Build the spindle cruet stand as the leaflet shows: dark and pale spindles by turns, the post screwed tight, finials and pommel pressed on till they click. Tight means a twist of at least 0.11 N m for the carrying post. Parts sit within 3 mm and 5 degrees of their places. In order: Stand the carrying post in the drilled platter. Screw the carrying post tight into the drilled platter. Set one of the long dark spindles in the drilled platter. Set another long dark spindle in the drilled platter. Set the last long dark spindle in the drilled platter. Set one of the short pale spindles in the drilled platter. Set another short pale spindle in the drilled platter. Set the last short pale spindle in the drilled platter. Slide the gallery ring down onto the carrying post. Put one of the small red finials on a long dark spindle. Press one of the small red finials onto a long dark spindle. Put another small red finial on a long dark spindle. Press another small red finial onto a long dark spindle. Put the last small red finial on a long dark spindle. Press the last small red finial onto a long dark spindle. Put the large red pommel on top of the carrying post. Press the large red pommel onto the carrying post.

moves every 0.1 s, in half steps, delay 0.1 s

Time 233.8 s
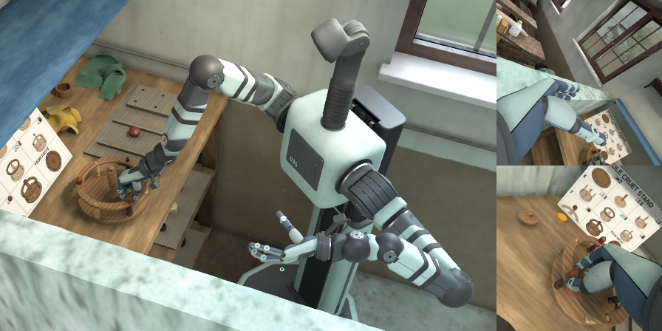C546 R448865558496598479402500518007t513525604i514552605m506536556r492534551e500754577 L539777468420490559560476576081t513510603i518411604m503411605r489410602e654808458

hold
R500498503m500500497r500500498
R500496503
hold
R502496504m500501499r500501498
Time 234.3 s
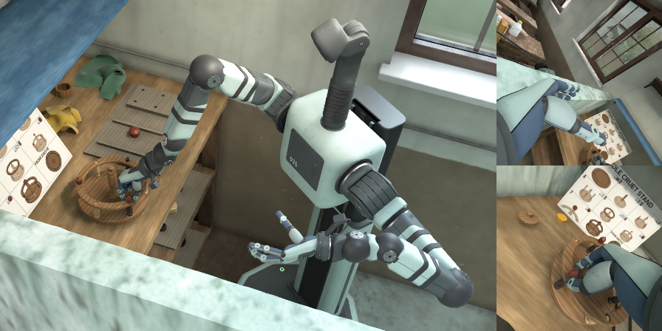C546 R448864559496598479402500518007t513525604i514552605m506536554r492534549e500754577 L539777468420490559560476576081t513510603i518411604m503411605r489410602e654808458

hold
hold
hold
R500502503t502511497r500501499
Rt501509498i501491497r500501500
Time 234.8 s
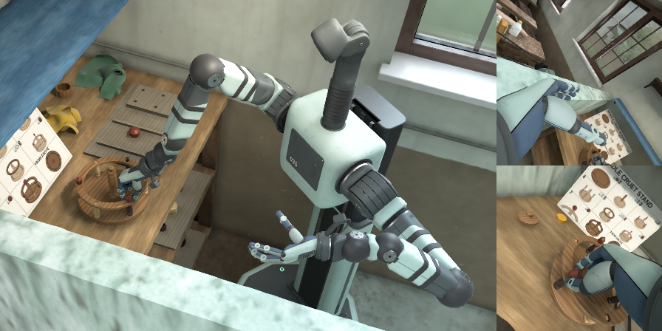C546 R448864559496598479402500518007t513525604i514552605m506537553r492535547e500754577 L539777468420489559560476576081t513510603i518411604m503411605r489410602e654808458

Rt500503499i500497499
R501500501t499500500i500501500r500499501
Rt500499500r500499500
Ri500501500
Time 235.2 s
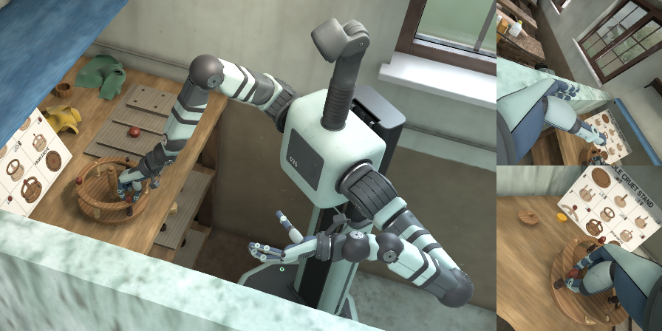C546 R448864559496598479402500518010t513523605i513554606m506537553r492535547e500754577 L539777468420489559560476576081t513510603i518411604m503411605r489410602e654808458

Rt500499500
Rt500497500i500503500
Rt500495500i500506500m500499503r500500502
Rt500496500i500505500m500500505r500499505
Rt500499500m500500505
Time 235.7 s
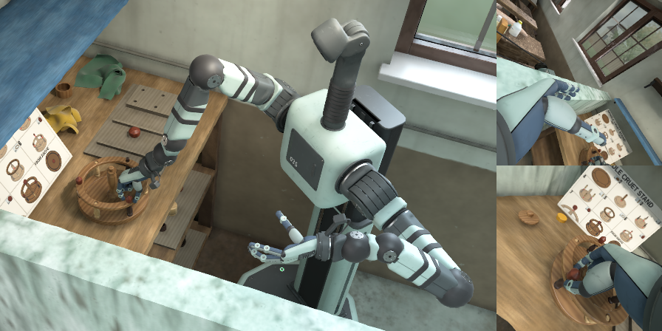C546 R448865559496598479402500518016t513519605i513559606m506537556r492534549e500754577 L539777468420489559560476576081t513510603i518411604m503411605r489410602e654808458

Rm499500505r500499505
Ri499500500m499500504r500500504
Rm500500503
hold
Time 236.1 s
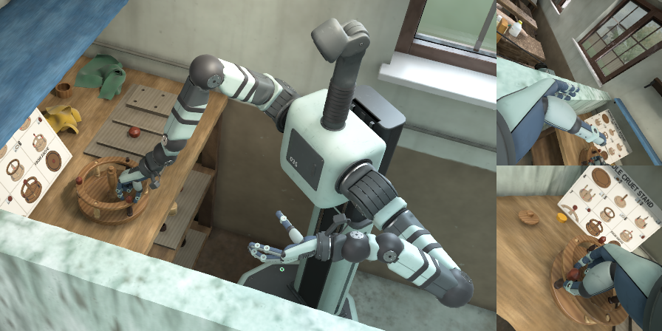C546 R448864559496598479402500518016t513519605i512560606m505537561r492534555e500754577 L539777468420489559560476576081t513510603i518411604m503411605r489410602e654808458

Rm500500501
R500494503m500500501
R500476506
R502460513500502500500t500499500i500501500
R509470538500514500500t500498500
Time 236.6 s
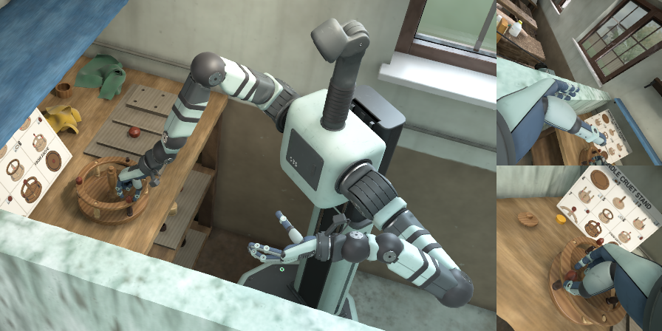C546 R448860559496598480402499519016t513519605i512560606m505537562r492534555e502750579 L539777468420490559560476576081t513510603i518411604m503411605r489410602e654808458

R514490564497524500500
R515502584496532502500
R515506593496536502500
R518506595497536503500
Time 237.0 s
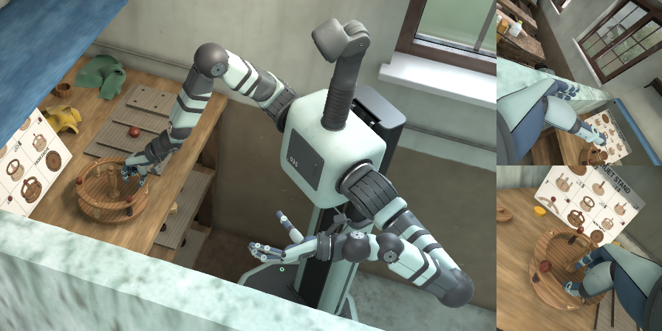C546 R450859575490597479408499540018t513518605i512561606m505537562r492534555e502748583 L539777468420489559560476576081t513510603i518411604m503411605r489410602e654808458

R520506597497536503500
R520506594497536503500
R520508594499536501500
R520510594499536501500
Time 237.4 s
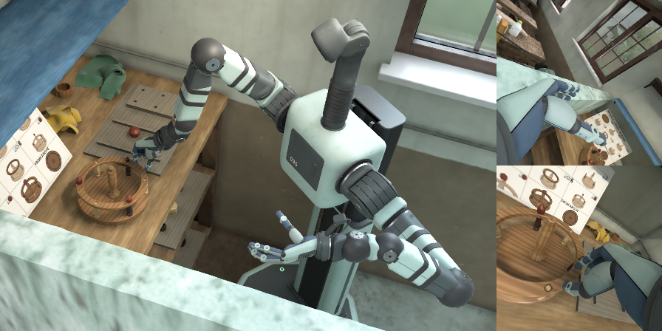C546 R454861595483597481422499562018t513518605i512561606m505537562r492534555e500749589 L539777468420489559560476576081t513510603i518411604m503411605r489410602e654808458

R520510594499538501500
R520510594499538501500
R521512593499538501500
R522512591499536501500
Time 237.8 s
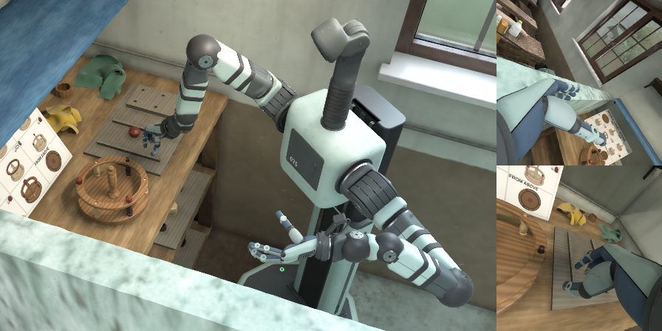C546 R458863615477596485442499582018t513518605i512561606m505537562r492534555e496751595 L539777468420490559560476576081t513510603i518411604m503411605r489410602e654808458

R525510591499536501500
R528510591500536503500
R530510592500536503500
R535510592500536506500
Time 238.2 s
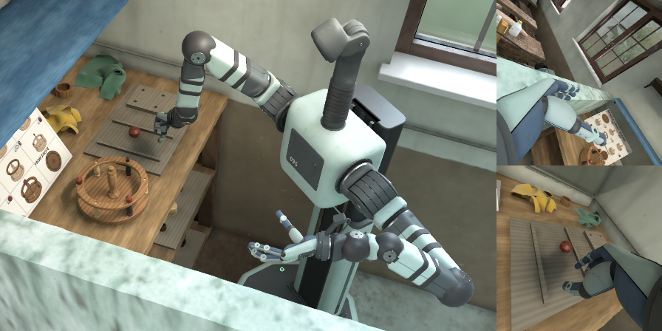C546 R464865635472596491466499594018t513518605i512561606m505537562r492534555e493754603 L539777468420490559560476576081t513510603i518411604m503411605r489410602e654808458

R539510590500536506500
R544510592500536506500
R546508589500536508500
R552508588500536508500
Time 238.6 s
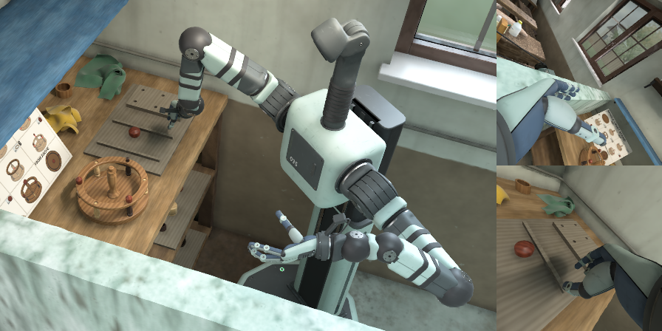C546 R472868654466594499492498600018t513518605i512561606m505537562r492534555e491758613 L539777468420490559560476576081t513510603i518411604m503411605r489410602e654808458

R556508590500536508500
R558508585499534510500
R557506580500532511500
R553504570500528508500
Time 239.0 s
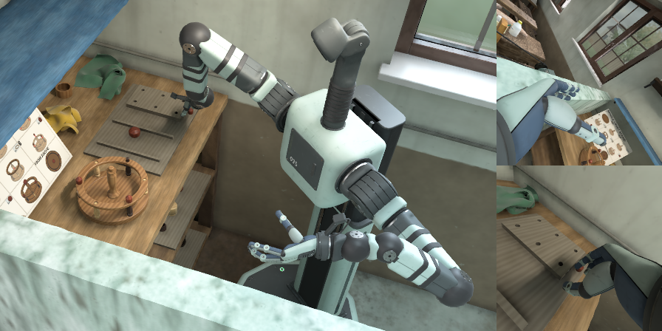C546 R484869673460591508518499598018t513518605i512561606m505537562r492534555e491761625 L539777468420490559560476576081t513510603i518411604m503411605r489410602e654808458

R545504557500524506500
R535504545500518506500
R526502534500514506500
R515500519
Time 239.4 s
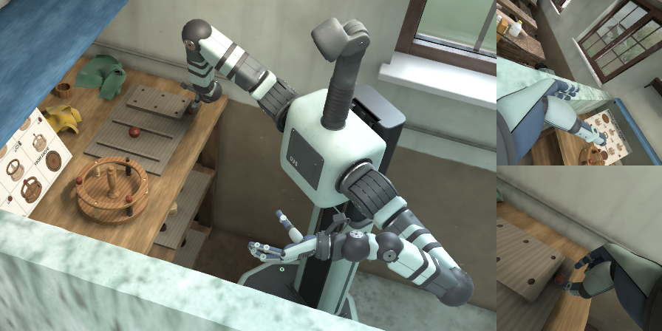C546 R491870683458590514532500595018t513518605i512561606m505537562r492534555e492764631 L539777468420490559560476576081t513510603i518411604m503411605r489410602e654808458

hold
hold
hold
hold
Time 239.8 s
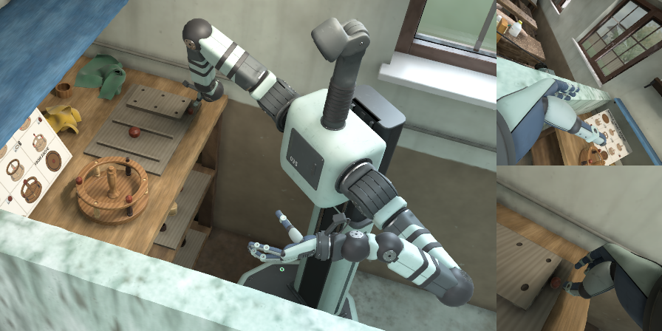C546 R492870684458590515533500594018t513518605i512561606m505537562r492534555e492764632 L539777468420490559560476576081t513510603i518411604m503411605r489410602e654808458

hold
R504500498
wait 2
R501498501
hold
R501502501
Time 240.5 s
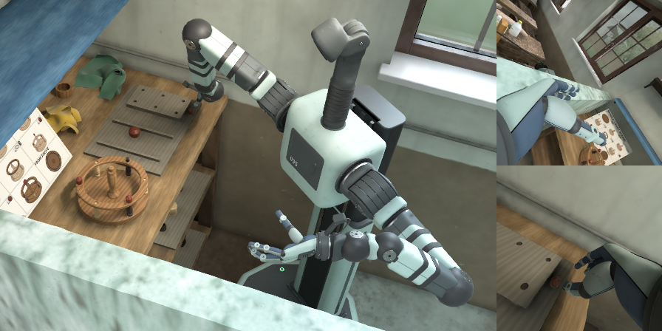C546 R492870683458590515533500594018t513518605i512561606m505537562r492534555e492764632 L539777468420490559560476576081t513510603i518411604m503411605r489410602e654808458

R494514503
R487528505
R485538505
R485538505
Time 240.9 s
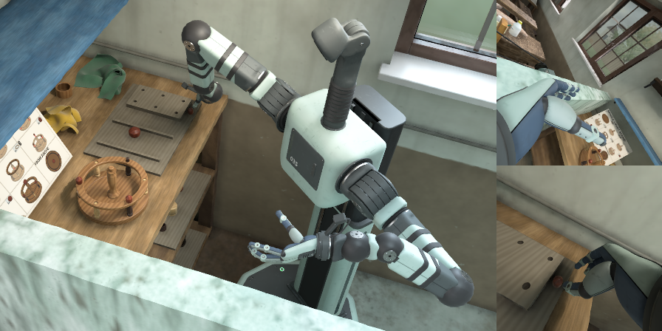C546 R490874684458590515533500595018t513518605i512561606m505537562r492534555e490769634 L539777468420490559560476576081t513510603i518411604m503411605r489410602e654808458

R485534505
R487530505
R492522503
R496516502
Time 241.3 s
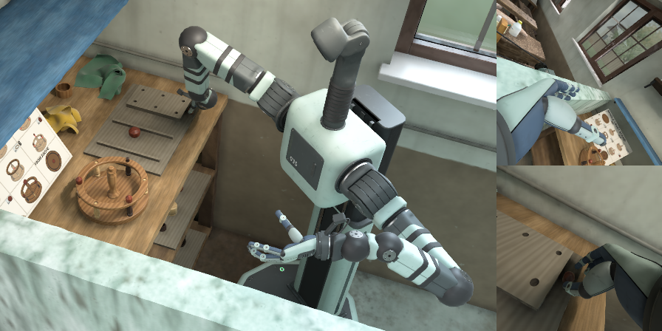C546 R487882685458590515533500594018t513518605i512561606m505537562r492534555e489775636 L539777468420490559560476576081t513510603i518411604m503411605r489410602e654808458

R497508500500502500500
hold
R501498501500500500500
hold
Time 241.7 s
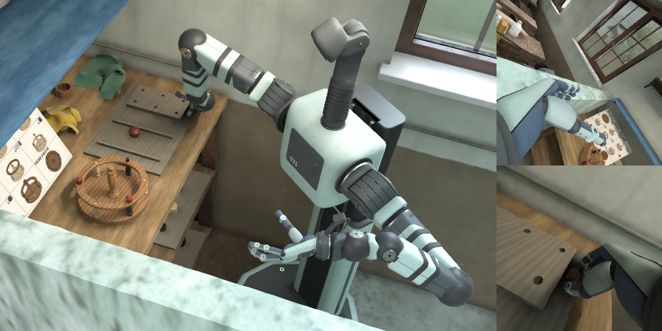C546 R486883685458590515534500594018t513518605i512561606m505537562r492534555e489776637 L539777468420490559560476576081t513510603i518411604m503411605r489410602e654808458

hold
Rt500502500i500496500
Rt500506500i500493500
hold
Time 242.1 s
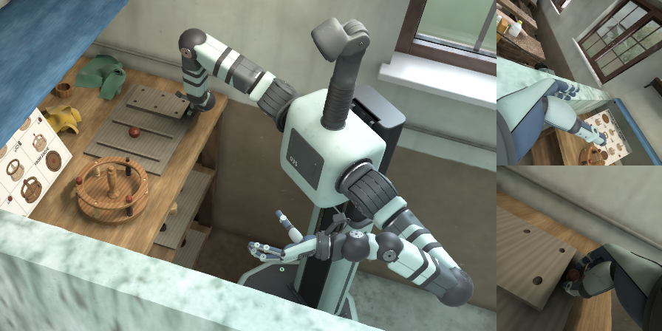C546 R486883685458590515533500594015t513520605i512557606m505537562r492534555e489776637 L539777468420490559560476576081t513510603i518411604m503411605r489410602e654808458

Rt500505500i501493500
Rt500504500i501493500
Rt500502500
Rt500504499i500495498
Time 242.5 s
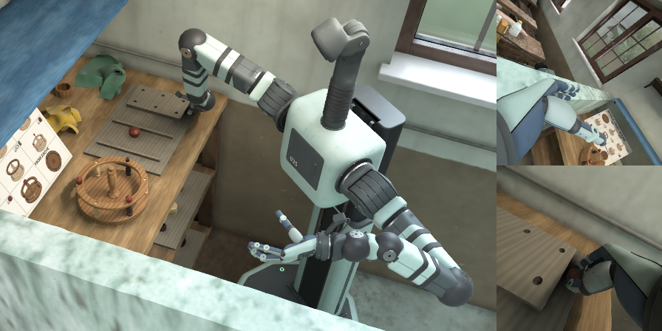C546 R486883685458590515533500594009t513523605i513552607m505537562r492534555e489776637 L539777468420490559560476576081t513510603i518411604m503411605r489410602e654808458

Rt501509497i501491496m500500498r500500498
Rt501513496i502489495m500500497
R500492500r500500497
R501482501i502489497m500500497
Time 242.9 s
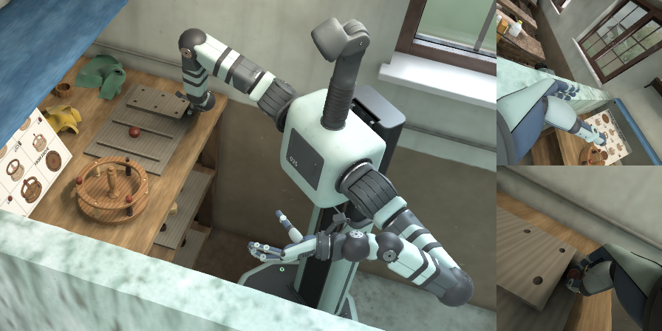C546 R486882685458590515533500594007t513524604i513551605m505537560r492534553e489775636 L539777469420490559560476576081t513510603i518411604m503411605r489410602e654808458

R503476500r500500498
R503472500m500500497r500500498
R500468500e510470493
R501468501m500500497r500500498
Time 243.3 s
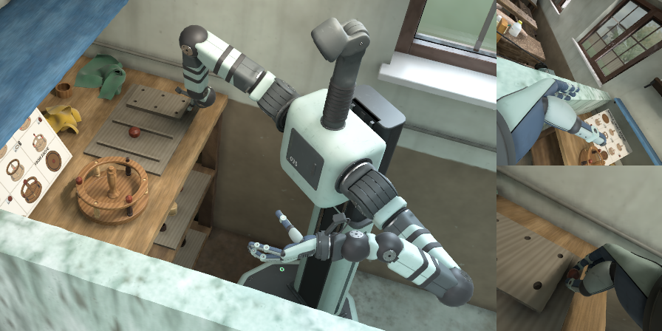C546 R486877685458590515533500594007t512524604i513551606m506537557r492534551e490770634 L539777468420490559560476576081t513510603i518411604m503411605r489410602e654808458

R501480501
R503492500t502511497m500500498r500501498
hold
R501500501m500501498r500501498
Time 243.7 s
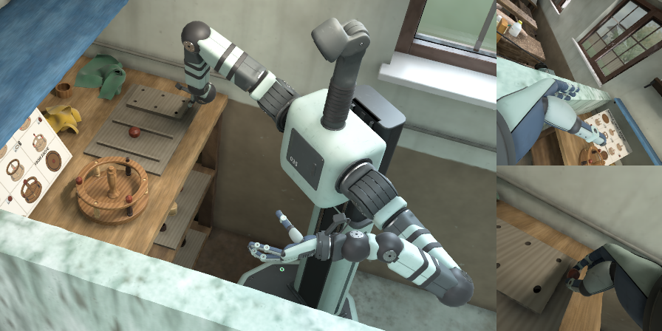C546 R486874685458590515533500594007t513524604i513551606m506537554r492535548e491767634 L539777468420490559560476576081t513510603i518411604m503411605r489410602e654808457

hold
hold
R494492483500498500500r500501499
R484486467500494500500
R475478450500486500500
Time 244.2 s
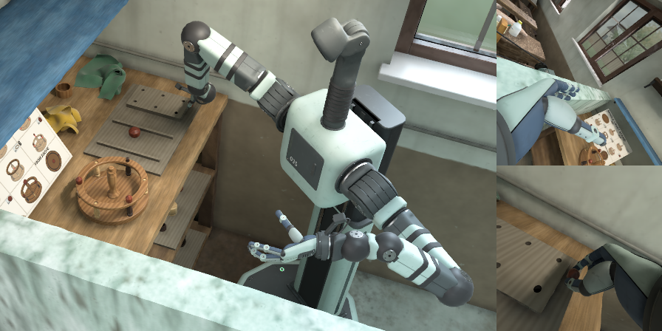C546 R485873683458590514532500595008t513524604i513551606m506538553r492536547e491766631 L539777469420490559560476576081t513510603i518411604m503411605r489410602e654808458

R470474438500478500500
R464470427500470500500
R458466418500464500500
R455466413500462500500
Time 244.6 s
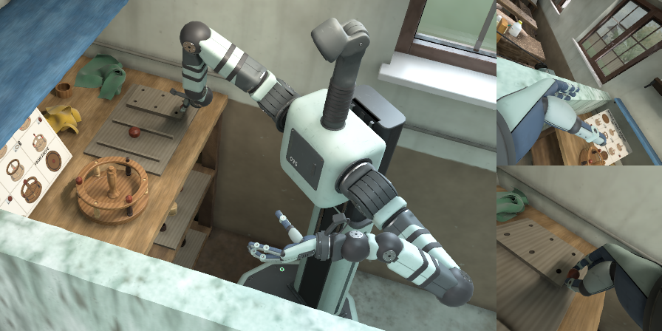C546 R477868668457590507514500599008t513524604i513551606m506538553r492536546e491759621 L539777468420490559560476576081t513510603i518411604m503411605r489410602e654808457

R455468413500462500500
R454468411499462501500
R454470411499464501500
R454472411500462500500
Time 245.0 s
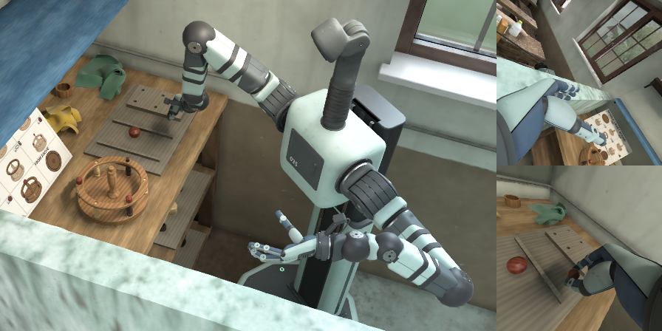C546 R467861648456590494487500599008t513524604i513551606m506538553r492536546e495751611 L539777468420490559560476576081t513510603i518411604m503411605r489410602e654808458

R452472410500462500500
R452476410499462499500
R452482410497464500500e518480486
R452488410499462501500
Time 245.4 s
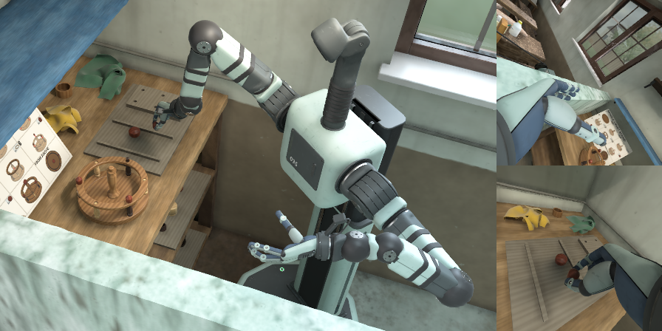C546 R457856628460590483460500592008t513524604i513551606m506538553r492536546e499746605 L539777468420490559560476576081t513510603i518411604m503411605r489410602e654808458

R455496416500466500500
R460504425500474500500
R466510436500482500500
R474510452
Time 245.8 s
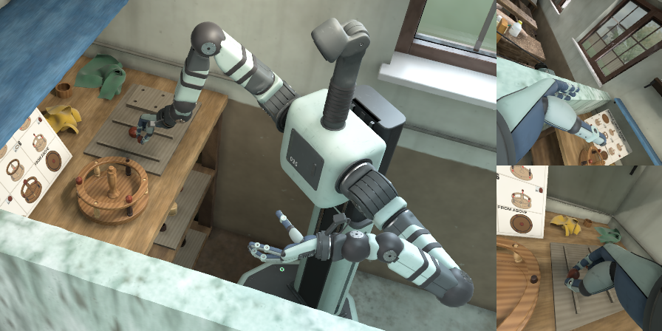C546 R448855610465590474441500580008t513524604i513551606m506538553r492536546e498747599 L539777468420490559560476576081t513510603i518411604m503411605r489410602e654808458

R481506464499496501500
R492502482
R498500496
hold
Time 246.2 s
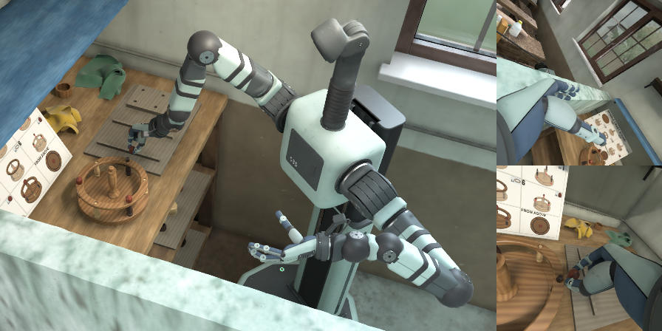C546 R445857604465590473438500579008t513524604i513551606m506538553r492536546e498749596 L539777468420490559560476576081t513510603i518411604m503411605r489410602e654808458

hold
hold
hold
R490508491
R481514480499500499500
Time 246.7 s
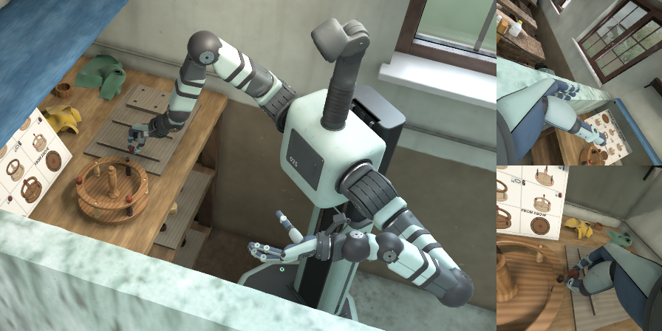C546 R444857603465590473438500579008t513524604i513551606m506538553r492536546e497750595 L539777468420490559560476576081t513510603i518411604m503411605r489410602e654808458

R484514482
R494512495
R500510503
R500506506
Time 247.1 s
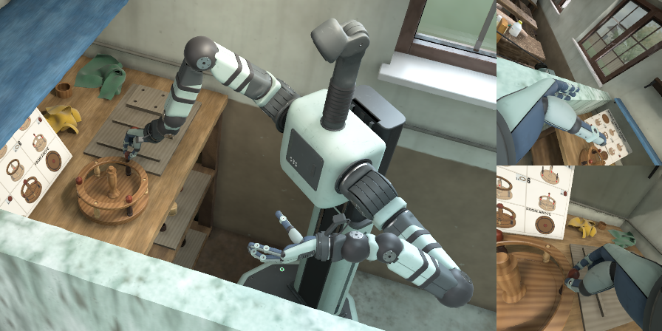C546 R442860600466590472438501579008t513524604i513551606m506538553r492536546e495752593 L539777468420490559560476576081t513510603i518411604m503411605r489410602e654808458

R499506504
R499506504
R499506501
R501506501
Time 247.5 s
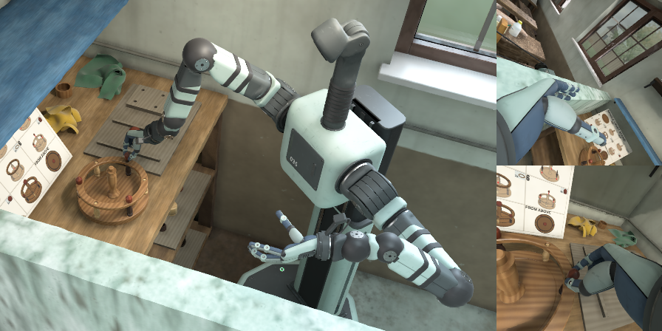C546 R441862601466590472438501579008t513524604i513551606m506538553r492536546e494754593 L539777468420490559560476576081t513510603i518411604m503411605r489410602e654808458

hold
hold
hold
R501506501t503517495i502483493r500500501
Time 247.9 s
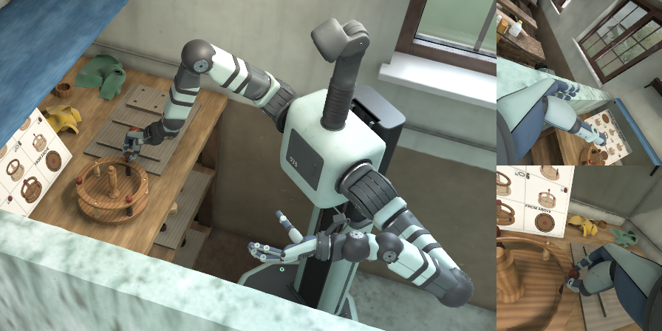C546 R441862601466590472438501579008t513524604i513551606m506538553r492536546e494754593 L539777468420490559560476576081t513510603i518411604m503411605r489410602e654808458

R501512501t502514496i502485495
Rt500505499i501495499r500501500
Rt499500500i500501500r500500499
R501500501t499499500
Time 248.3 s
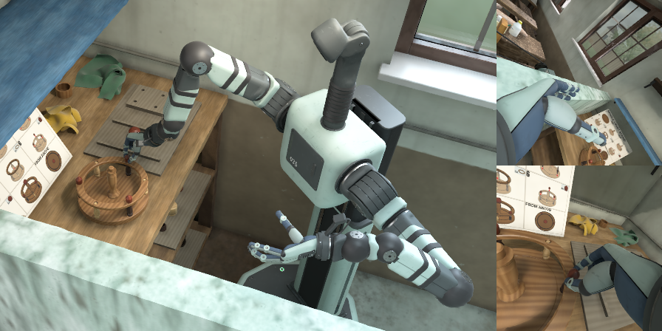C546 R441864601466590472438500579008t514524604i513552606m506538553r491536547e493756593 L539777468420490559560476576081t513510603i518411604m503411605r489410602e654808458

Rt500499500i501501500
Rt500499500i500501500
Rt500497500i500503500
Rt500496500i500504500
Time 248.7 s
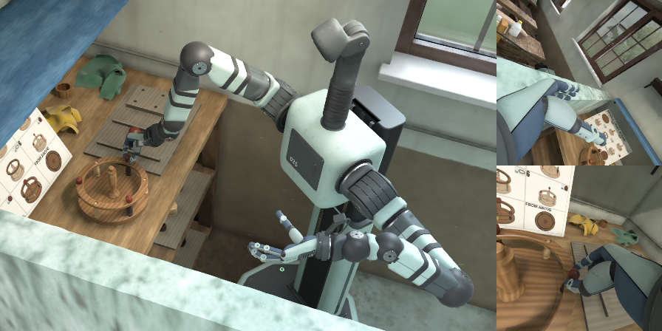C546 R441864601466590472438501579011t513522604i513554606m506538553r492536546e493756593 L539777468420490559560476576081t513510603i518411604m503411605r489410602e654808458

Rt500497500m500500501r500499502
Rt500499500i500503500m500499505r500499504
R500498503t500501500r500499504
R502488504m500500505r500499505
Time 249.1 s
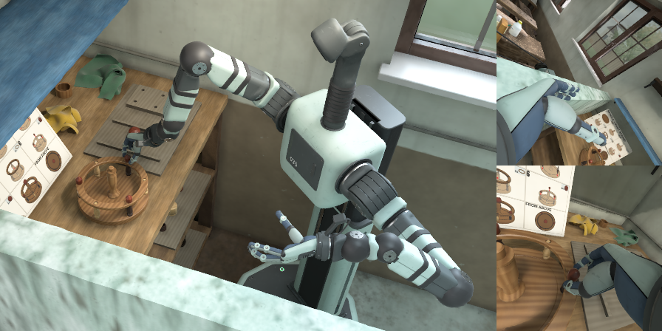C546 R441864601466590472438501579016t513519604i513558606m506537556r492535549e493756593 L539777468420490559560476576081t513510603i518411604m503411605r489410602e654808458

R503478503t500502500i500496499m500500506r500499506
R503472503t500505500i500493499
R503474503501500499500
R501484501504500496500t500505500i500496500
